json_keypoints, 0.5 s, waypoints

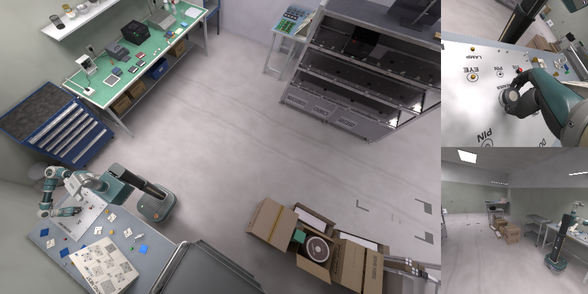R 376 -318 896, 0 0 -100, -70 71 0, 42, tips 15 17 125, 24 73 126, 6 74 126, -10 43 56, -22 41 51. Base. Camera -127 846 2585, -36 -21 -91, -51 86 1
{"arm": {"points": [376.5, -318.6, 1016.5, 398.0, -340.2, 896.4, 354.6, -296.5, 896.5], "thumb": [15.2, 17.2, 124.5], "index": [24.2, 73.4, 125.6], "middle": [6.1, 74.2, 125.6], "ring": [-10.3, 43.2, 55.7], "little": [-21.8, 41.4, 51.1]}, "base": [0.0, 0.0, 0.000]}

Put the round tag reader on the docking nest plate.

{"arm": {"points": [377.2, -318.7, 1004.9, 393.6, -335.3, 884.8, 360.3, -301.8, 884.9], "thumb": [16.1, 31.2, 122.5], "index": [23.4, 66.5, 124.5], "middle": [6.5, 67.1, 124.1], "ring": [-10.6, 43.5, 55.4], "little": [-21.1, 40.5, 51.9]}}
